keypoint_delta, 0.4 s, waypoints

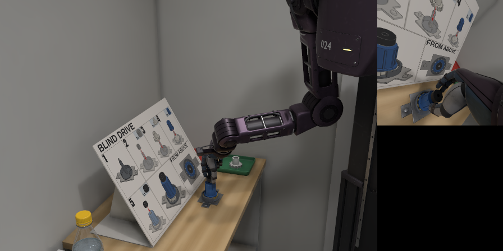R 50 597 1122, 0 100 -1, -31 1 95, 33, tips 13 16 104, 20 62 105, 5 62 105, -8 34 55, -18 33 50. Base. Camera 674, -1 36 93, 100 2 0

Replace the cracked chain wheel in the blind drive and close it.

R500500499498501505500500496t500502500i500498500m500497500r500500500l501499499 B500499500
